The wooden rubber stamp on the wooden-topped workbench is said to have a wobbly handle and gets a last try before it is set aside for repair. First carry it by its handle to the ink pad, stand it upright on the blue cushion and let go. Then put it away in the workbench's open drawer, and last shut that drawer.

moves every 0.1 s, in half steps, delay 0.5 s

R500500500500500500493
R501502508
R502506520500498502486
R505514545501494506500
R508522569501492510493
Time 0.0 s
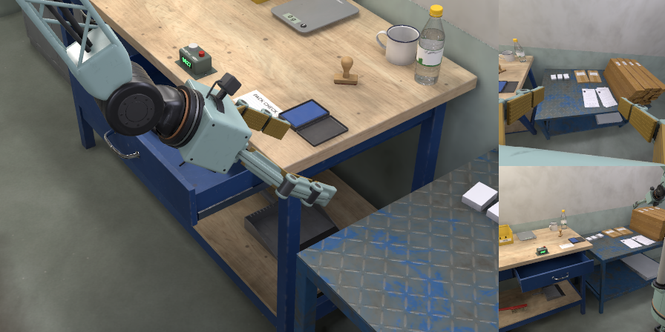C541 R525725509578558525534496406176e400575479

R513528592501490512500
R514530606502488514494
R513532610502488514500
R513532610500488514493
R511534612501488512500
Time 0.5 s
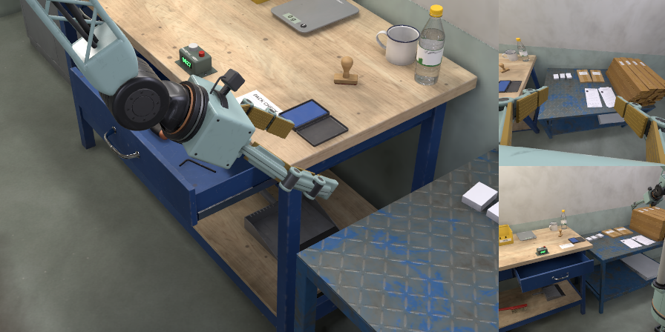C541 R526727515575560527536497407159e401575481

R513532612501488512494
R513534612501490510500
R513534612499490510493
R513534612499492510500
R513532612499492510494
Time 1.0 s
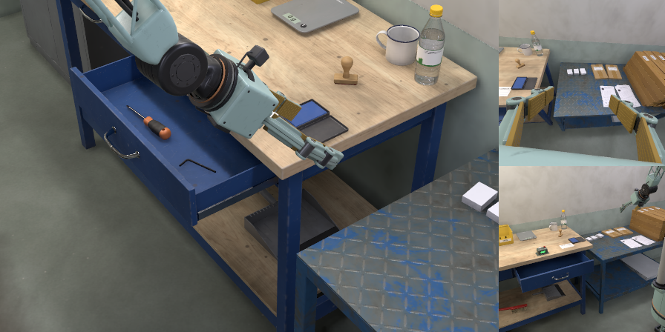C541 R529735542565568533543502410141e410579491

R513534612499492508500
R513532610499494506493
R513534612499496506500
R513534612497496506494
R513532612498496504500
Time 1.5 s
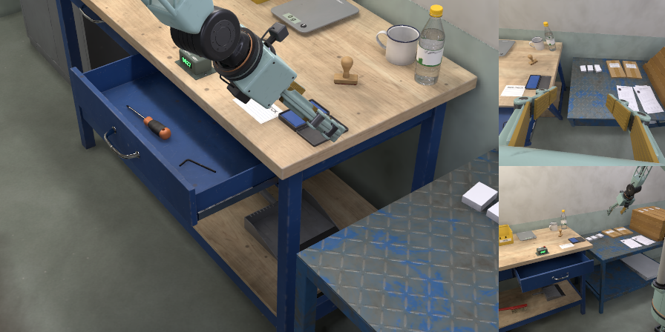C541 R533743571556575535549505413124e421586506

R515532613498498504493
R515532611498498502500
R515532611498498502493
R515532609498500500500
R517530611500502500494
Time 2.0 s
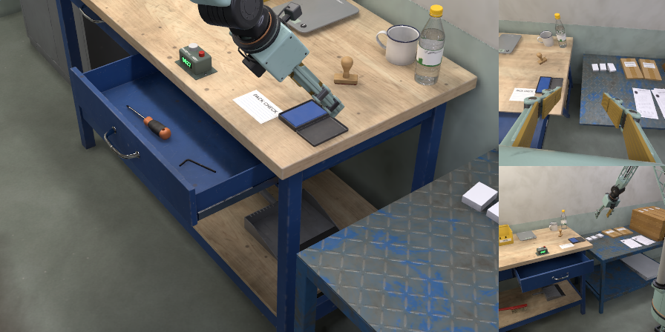C541 R536752600549580534552505415107e430595523

R517530611500502500500
R519530611500502498493
R517532609500502496500
R517530611500502496494
R519530609500504496500
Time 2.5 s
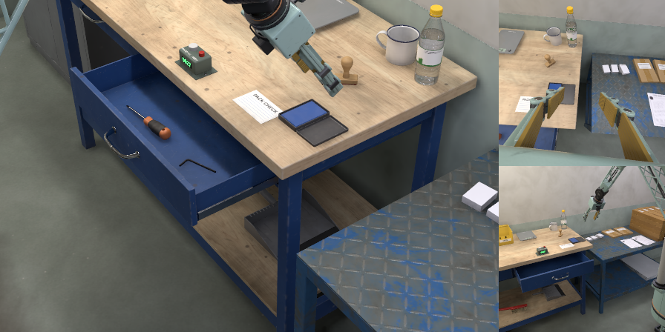C541 R540760628546583531552503415089e436608542

R519532611501506494500
R519534609503506492500
R519534609503506492500
R522536605503506492500
R524538604505508491500
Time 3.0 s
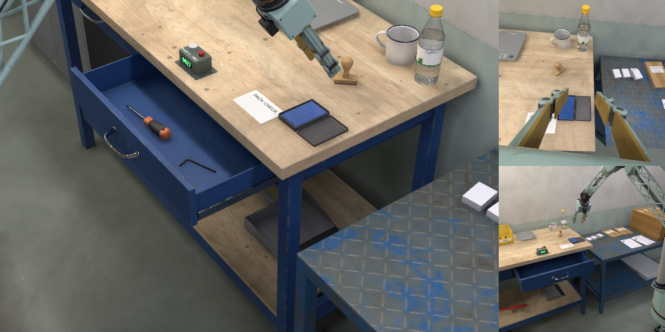C541 R543769656546585528550501413072e440624562

R526538592505508491500
R526536573507506491500
R524530549507504493500
R521524527
R515514512
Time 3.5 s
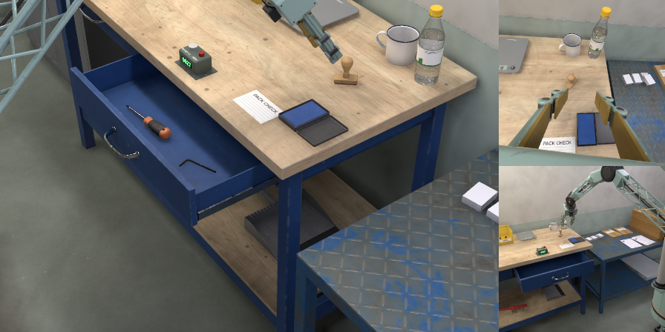C541 R548778684549584524544499410072e443646581

R508508503
R504502500
hold
hold
hold
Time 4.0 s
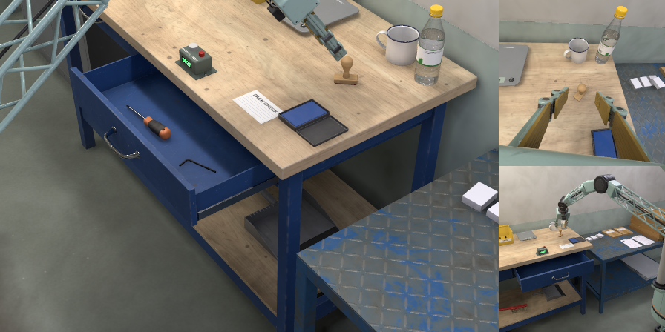C541 R553786699553581523540500408072e444666593

R506506501
R512516503500500500488
R523534509
R533544514500500498476
R536550516
R535548514
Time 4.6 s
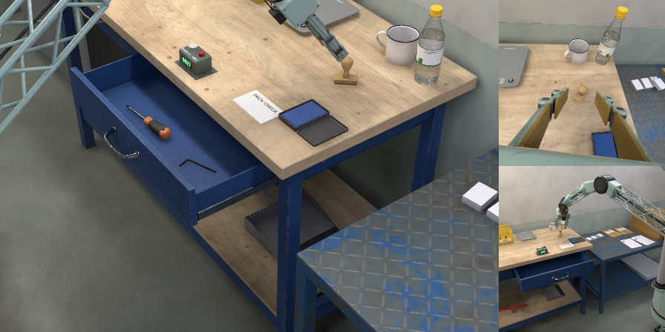C541 R553786699554581524541500409072e445666593

R527538511
R521530509
R515520506
R510512503
hold
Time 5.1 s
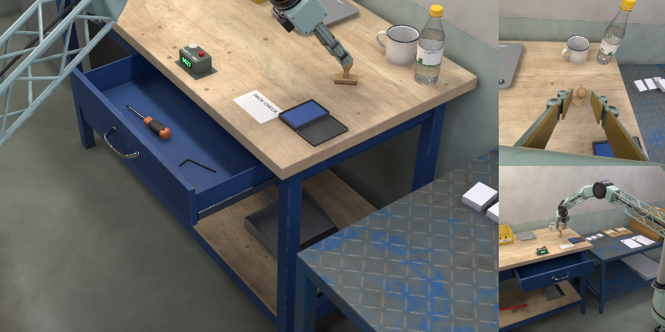C541 R559795701554581524541500409048e449678595

hold
R500498500500500500500
R500500500500500500473
hold
hold
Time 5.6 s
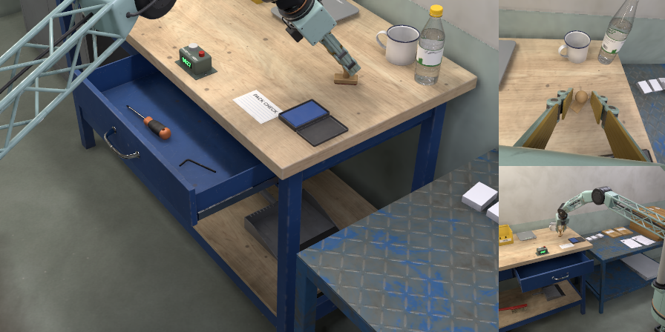C541 R564802703554581524540500409048e452688597

hold
hold
hold
hold
R500494500500500500490
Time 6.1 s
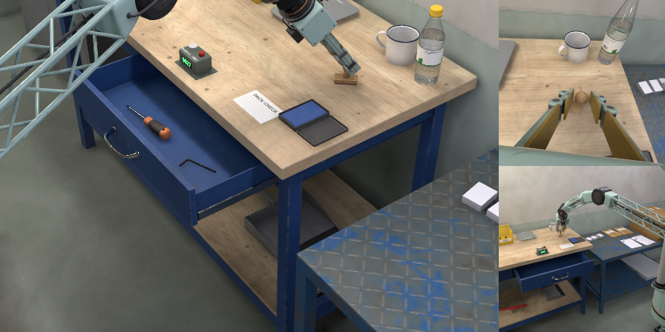C541 R564802703554580524541500409036e452688597

R500488500
R500474500
R500464500
R500458500
R500460500
R500472500
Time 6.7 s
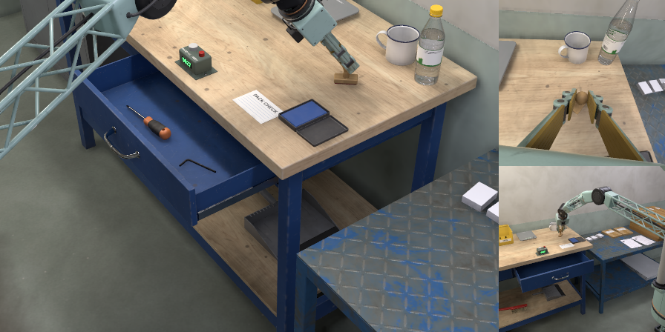C541 R564802703555580524541500409028e452687597

R500480500
hold
hold
hold
R495498493498498498500
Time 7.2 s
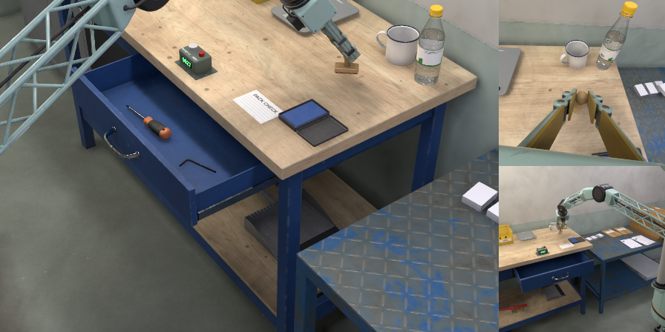C541 R564793703554580524541500409028e451683596

R488496482496494496500
R474494463493486489500
R462496447491480487500
R453492436491474489500
R450492430491470493500
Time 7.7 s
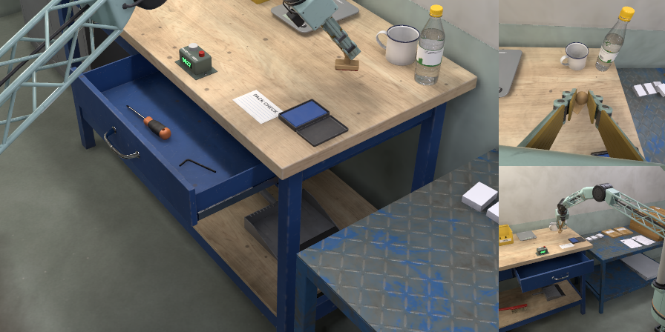C541 R564791703554580524541500409028e451681595

R452494426492468497500
R452494428496466502500
R454498430497468506500
R454500430499468510500
R452506430501468512500
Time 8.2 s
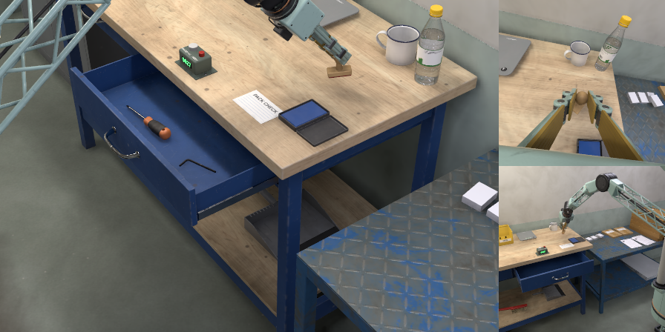C541 R556790692559575531555491417028e447663590

R454514432500470514500
R455528438500472514500
R456542447496476516500
R483532472499482512500
R486546478497488510500
